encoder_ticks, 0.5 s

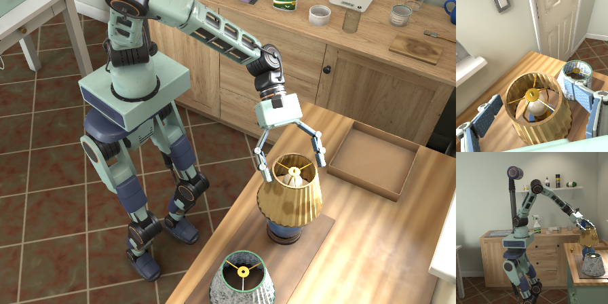R joints 35 33 62 119 -105 61 -60, 620 -2 279, 71 -40 -59, -50 -87 -1, 128. Torso joints 407. Base. Camera 957 -636 1174, -43 49 -76, 75 66 0
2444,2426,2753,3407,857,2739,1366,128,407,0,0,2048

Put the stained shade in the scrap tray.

2457,2401,2767,3400,887,2726,1341,113,407,0,0,2048
